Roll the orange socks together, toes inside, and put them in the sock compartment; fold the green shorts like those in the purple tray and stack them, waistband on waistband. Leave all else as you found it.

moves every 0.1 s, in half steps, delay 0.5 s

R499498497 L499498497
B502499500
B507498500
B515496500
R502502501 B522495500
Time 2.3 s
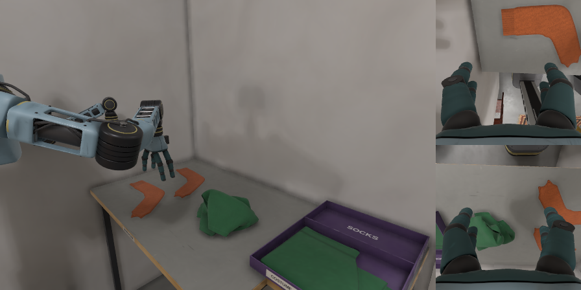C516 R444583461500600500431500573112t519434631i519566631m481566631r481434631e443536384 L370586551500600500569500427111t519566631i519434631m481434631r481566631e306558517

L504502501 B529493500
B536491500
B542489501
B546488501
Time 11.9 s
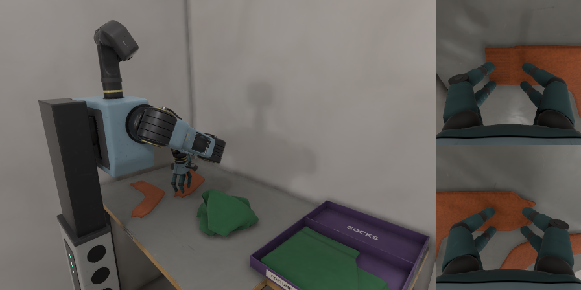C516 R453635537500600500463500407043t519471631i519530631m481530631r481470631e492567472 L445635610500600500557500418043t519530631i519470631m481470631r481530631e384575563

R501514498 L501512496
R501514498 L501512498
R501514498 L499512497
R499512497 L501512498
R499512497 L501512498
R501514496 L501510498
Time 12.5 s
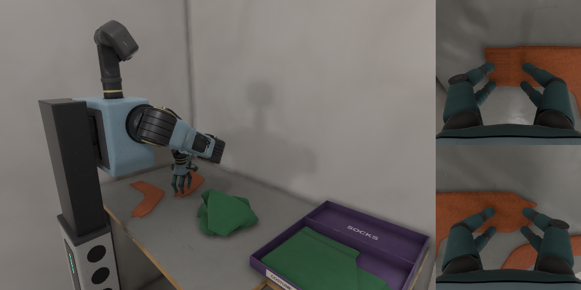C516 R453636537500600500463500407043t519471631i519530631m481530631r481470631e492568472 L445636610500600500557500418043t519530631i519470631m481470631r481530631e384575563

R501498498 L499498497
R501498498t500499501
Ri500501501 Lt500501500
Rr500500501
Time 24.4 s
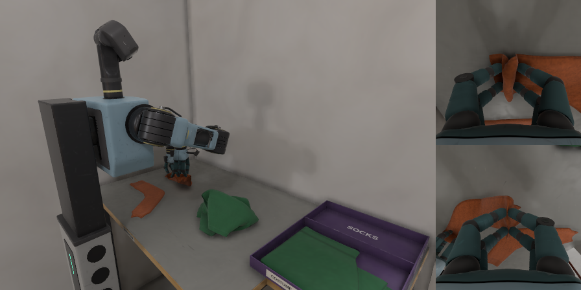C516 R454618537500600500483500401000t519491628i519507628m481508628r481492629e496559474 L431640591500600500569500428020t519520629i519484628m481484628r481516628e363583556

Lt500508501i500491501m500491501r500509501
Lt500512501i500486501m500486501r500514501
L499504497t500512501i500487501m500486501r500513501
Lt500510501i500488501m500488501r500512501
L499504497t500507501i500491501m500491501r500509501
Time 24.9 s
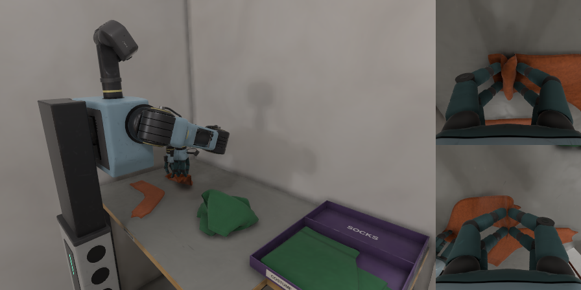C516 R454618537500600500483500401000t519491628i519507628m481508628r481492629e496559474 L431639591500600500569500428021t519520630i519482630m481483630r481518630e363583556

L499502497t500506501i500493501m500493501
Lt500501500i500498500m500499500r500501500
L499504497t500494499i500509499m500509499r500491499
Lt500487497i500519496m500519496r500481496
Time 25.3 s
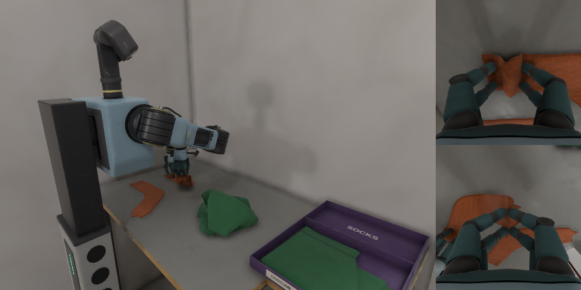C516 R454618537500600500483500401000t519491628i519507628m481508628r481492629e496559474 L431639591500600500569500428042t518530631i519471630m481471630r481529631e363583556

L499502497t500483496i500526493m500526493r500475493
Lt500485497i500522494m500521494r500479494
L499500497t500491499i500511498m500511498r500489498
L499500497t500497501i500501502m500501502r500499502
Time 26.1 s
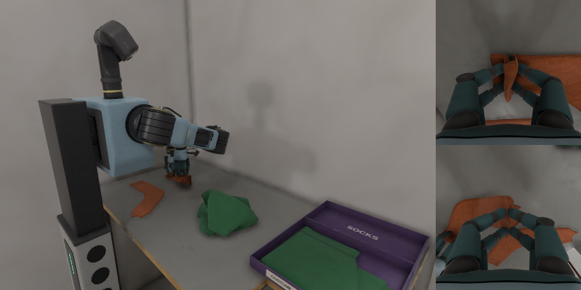C516 R454618537500600500483500401000t519491628i519507628m481508628r481492629e496559474 L431640591500600500569500428009t518516628i519490625m481490625r481510626e363583556

Li500497502
Lt500502501m500497501r500503501
L499504497t500504501i500496501m500496501r500505501
Lt500507502i500491502m500491502r500509502
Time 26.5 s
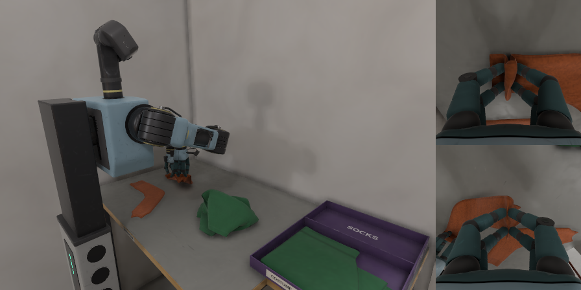C516 R454618537500600500483500401000t519491628i519507628m481508628r481492629e496559473 L431640591500600500569500428010t518514629i519488629m481488629r481512629e363583556

Lt500510502i500488502m500488502r500512502
L501504498t500510502i500488502m500489502r500511502
L501504498t500509501i500489501m500490501r500510501
Lt500507501i500491501m500492501r500508501
L499504497t500506501m500493501r500507501
Lt500501501i500499501m500499501r500501501
L499502497t500495499i500508499m500508499r500492499
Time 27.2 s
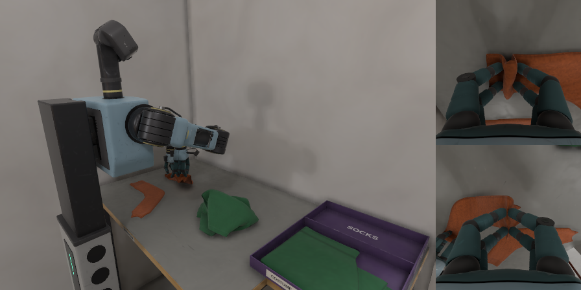C516 R454618537500600500483500401000t519491628i519507628m481508628r481492629e496559474 L431639591500600500569500428020t518519630i519482630m481482630r481518630e363583556

Lt500488497i500518495m500518495r500482495
Lt500483494i500525491m500525491r500475491
Lt500486495r500480492
L499500497t500493498i500509497m500509497r500490497
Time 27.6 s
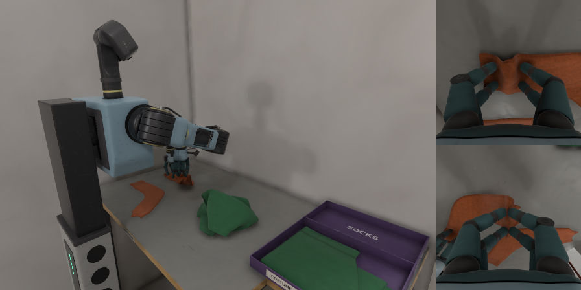C516 R454618537500600500483500401000t519491628i519507628m481508628r481492629e496559474 L431639591500600500569500428038t518527631i519473631m481473631r481527631e363583556

L500500496t500499502i500500502m500502501r500498501
L499502497t500501502i500497503m500499502r500501502
L499504497t500502502i500496503m500498502r500502502
L499506497m500498502r500502502
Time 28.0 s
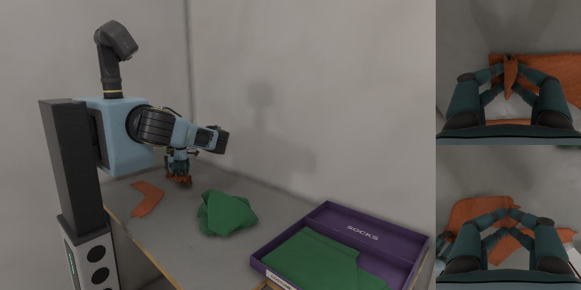C516 R454618537500600500483500401000t519491628i519507628m481508628r481492629e496559474 L431640591500600500569500428005t518513627i519491626m481491626r481509626e363583556

Lt500502502i500496502m500497502r500503502
L499504497
Lt500503502
L499504497i500496501m500496501r500504501
Lt500505502i500494502m500494502r500506502
Lt500507502i500493502m500493502r500508502
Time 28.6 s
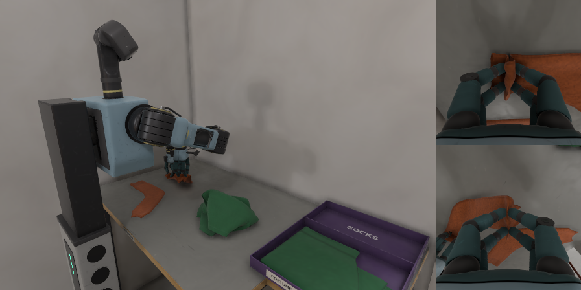C516 R454618537500600500483500401000t519491628i519507628m481508628r481492629e496559474 L431640591500600500569500428005t518512629i519490628m481490628r481510628e363583556

L499504497i500493502m500493502
L501504498t500507501i500494501m500493501r500507501
L501504498t500506501i500494501m500494501r500507501
Lt500506501i500495501m500495501r500506501
L499504497t500501501i500499501m500499501r500501501
L499502497t500496499i500506499m500506499r500494499
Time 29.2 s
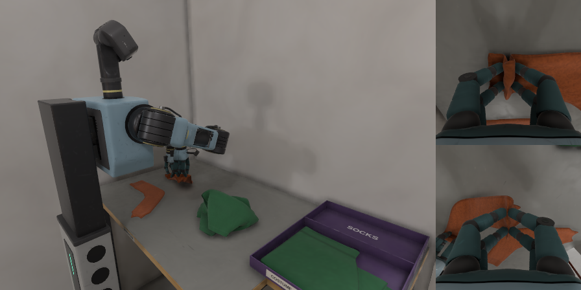C516 R453618537500600500483500401000t519491628i519507628m481508628r481492629e496559474 L431639591500600500569500428011t518514630i519486630m481486630r481514630e363583556

Lt500490497i500515495m500515495r500484495
Lt500485494i500522490m500522490r500477490
L499502497t500487495i500519492m500519492
L500500496t500491497r500486494
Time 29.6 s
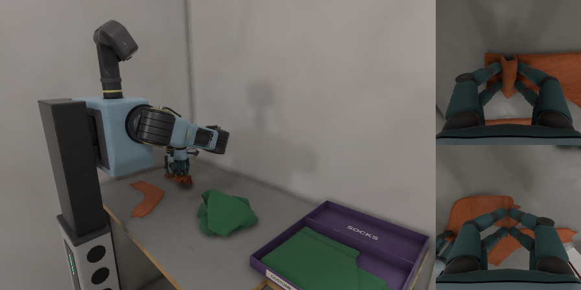C516 R454618537500600500483500401000t519491628i519507628m481508628r481492629e496559474 L431639591500600500569500428022t518520631i519481631m481481631r481520631e363583556

L500500496
Lr500487494
L499502497t500493497i500510495m500512495r500489495
Lt500495499i500508497m500509497r500491497
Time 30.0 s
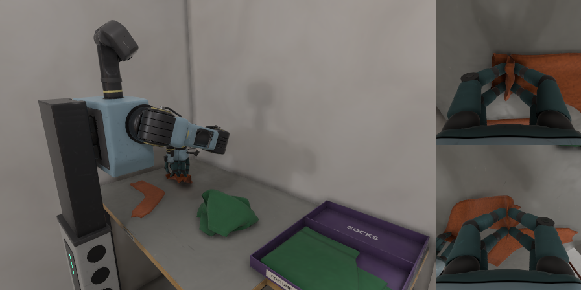C516 R454618537500600500483500401000t519491628i519507628m481508628r481492629e496559474 L431640591500600500569500428001t518511628i519493627m481491627r481508627e363583556

L499504497t500496499i500506498m500507498r500494498
Lt500497499i500504499m500505498r500495498
Li500505499m500506498
L499502497t500492497i500512495m500512494r500488494
Lt500490496i500515493m500516492r500484492
hold
L499504497
hold
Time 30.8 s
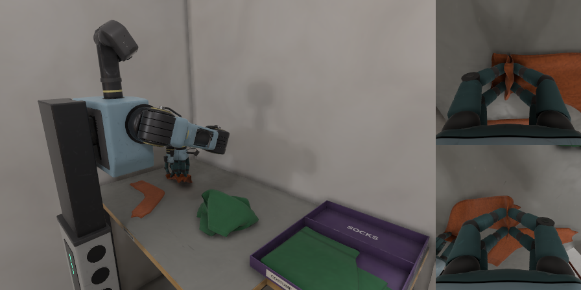C516 R454618537500600500483500401000t519491628i519507628m481508628r481492629e496559474 L431640591500600500569500428001t518510629i519493628m481492629r481508628e363583556

L499502497
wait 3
L499504497
hold
L499502497
hold
hold
R499498497 L501490498
R499496497 L503476497
R499494497 L505460498i500515492
R499494497 L508450497t500489495m500516492
R499494497 L510444497
R499494497 L512442498500498500500
R499492497 L514440501500496500500
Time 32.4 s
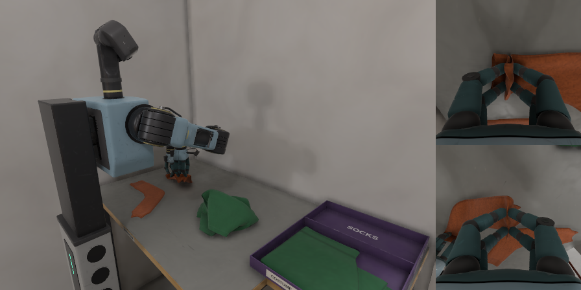C516 R453618537500600500483500401000t519491628i519507628m481508628r481492629e496559474 L431639591500600500569500428001t518510629i519493628m481492629r481508628e363583556

R497492497 L516440502
R497492497 L517442505500496500500
R497494497 L517444505500496500500
R499494497 L517450505500494500500
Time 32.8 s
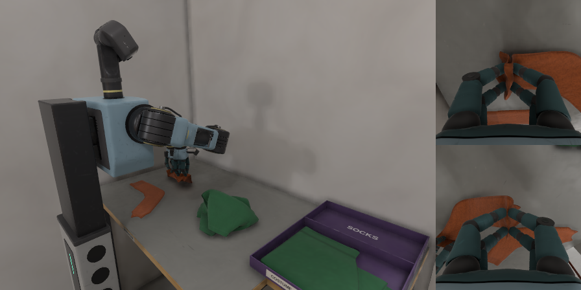C516 R453617537500600500483500401000t519491628i519507628m481508628r481492629e496559474 L432632591500600500569500428001t518510629i519493628m481492629r481508628e363582557

R499494497 L515458506e519482518
L509472504e511482515
hold
L501494498
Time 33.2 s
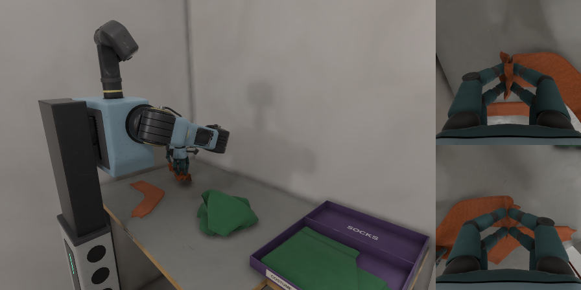C516 R453616537500600500483500401000t519491628i519507628m481508628r481492629e496558474 L435622592500600500571500429001t518510629i519493628m481492629r481508628e366580559

hold
hold
hold
hold
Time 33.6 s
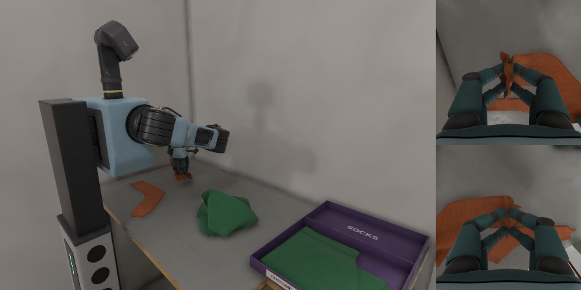C516 R453615537500600500483500401000t519491628i519507628m481508628r481492629e496558474 L437616593500600500572500431001t518510629i519493628m481492629r481508628e369578562

L501498496
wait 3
B499500500
B491500500
B476500500
L496496494 B460500500
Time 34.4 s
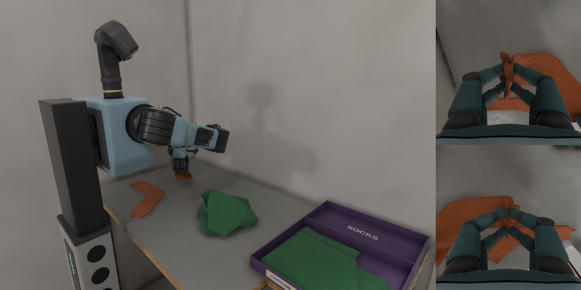C516 R453615537500600500483500401000t519491628i519507628m481508628r481492629e496558474 L438616593500600500572500431001t518510629i519493628m481492629r481508628e370577562

L491492490503500499500 B449500500
B445500500
B448500500
B458500500
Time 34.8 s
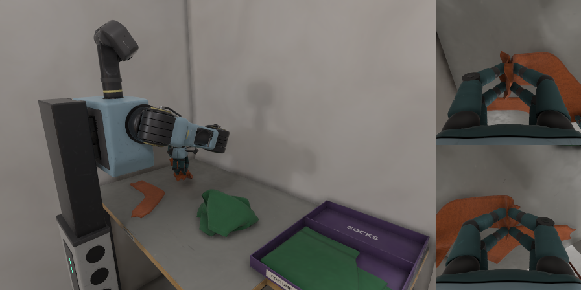C516 R452616536500600499483499401000t519491628i519507628m481508628r481492629e495558473 L437616592500600499572500431001t518510629i519493628m481492629r481508628e369577562

B473500500
hold
hold
hold
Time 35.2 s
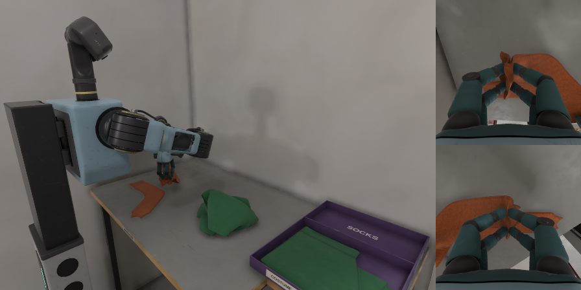C516 R435615520501600500484500401000t519491628i519507628m481508628r481492629e482558460 L420615577500600501572500431001t518510629i519493628m481492629r481508628e354577548

hold
hold
hold
hold
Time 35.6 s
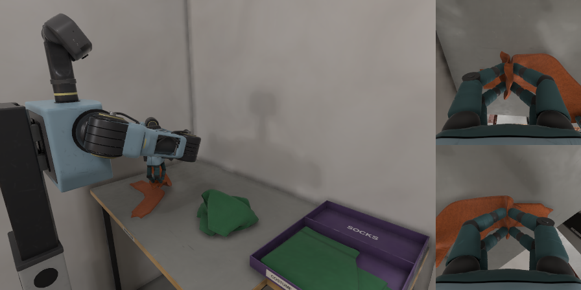C516 R429615514500600500483500401000t519491628i519507628m481508628r481492629e472558451 L413615570500600500572500431001t518510629i519493628m481492629r481508628e346577540

hold
hold
hold
hold
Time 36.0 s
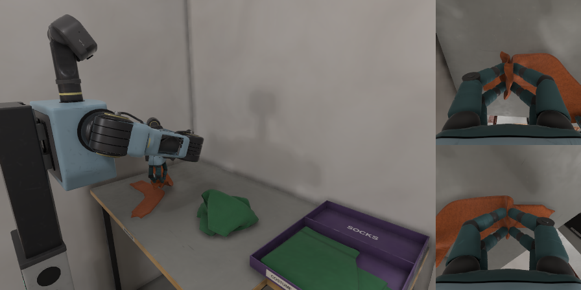C516 R429615515500600500483500401000t519491628i519507628m481508628r481492629e473558452 L414616571500600500572500431001t518510629i519493628m481492629r481508628e346577540

hold
hold
hold
R495500491 L493498491
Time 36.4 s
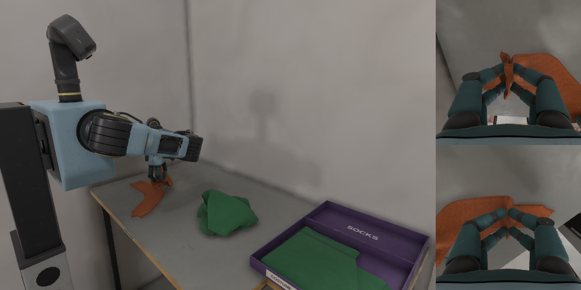C516 R430615515500600500483500401000t519491628i519507628m481508628r481492629e473558452 L414616571500600500572500431001t518510629i519493628m481492629r481508628e346577540

R487500484497500501500 L486498486502500501500e481494503
R481502477 L480500481503500503500e474490505
R479504477496500500500 L477502478e472488506
R479506477 L477504478503500503500e473492502
R479508477496500500500 L477506478e475496499
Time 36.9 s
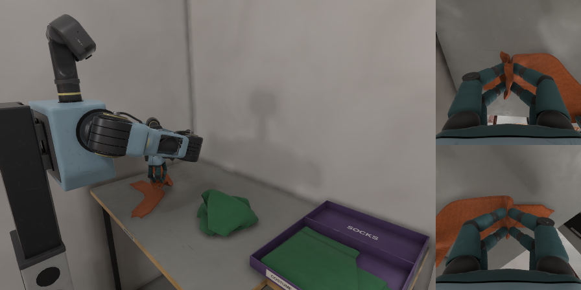C516 R429615515500600500483500401000t519491628i519507628m481508628r481492629e473558452 L414616571500600500572500431001t518510629i519493628m481492629r481508628e346577540

R479508477496500500500 L477508478503500503500
R477510476495500502500 L477510478
R477512476 L477512478503500503500
R477516476495500502500 L477514478503500503500
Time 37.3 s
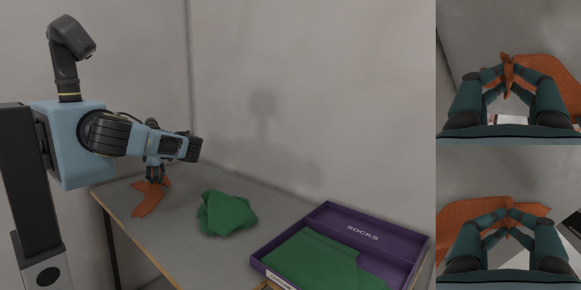C516 R427615512500600499483499401000t519491628i519507628m481508628r481492629e473559451 L412616569499600502572502431001t518510629i519493628m481492629r481508628e342576540

R478518478495500502500 L477514478502500505500
R478520478493500501500 L479516477504500506500
R480524479493500501500 L478522478504498506500
R480528479491500501500 L480526479506498507500
